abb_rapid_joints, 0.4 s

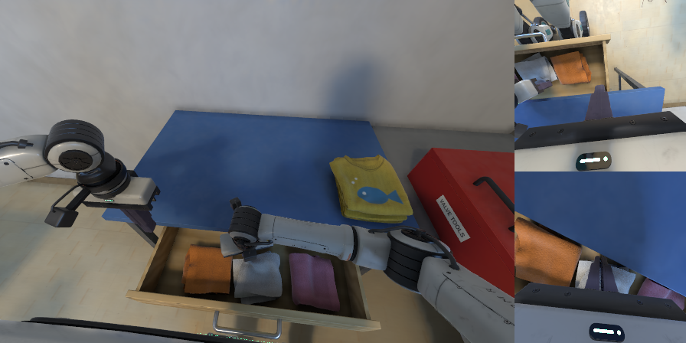R joints 48 5 -88 88 -137 85 65, 356 58 687, 10 3 -99, 32 -95 0, 4. L joints 69 73 -78 129 80 -88 -122, 338 295 868, 0 1 -100, -3 100 1, 0. Torso joints 353. Base. Head 6 49. Camera 148 8 1319, 66 7 -75, 10 -99 0
T_ROB_R: MoveAbsJ [48.2,4.6,-87.7,88.3,-137.2,85.1,65.4], vmax, fine, tool0;
T_ROB_R: g_MoveTo 3.8;
T_ROB_L: MoveAbsJ [69.2,72.6,-78.0,129.2,80.2,-88.1,-121.9], vmax, fine, tool0;
T_ROB_L: g_MoveTo 0.0;
Set_torso [352.7];
Set_base [0.0,0.0,0.0];
Set_head [5.8,48.7];

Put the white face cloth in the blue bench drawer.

T_ROB_R: MoveAbsJ [48.1,3.5,-87.8,87.5,-137.4,85.2,65.8], vmax, fine, tool0;
T_ROB_R: g_MoveTo 21.8;
Set_head [5.6,48.7];
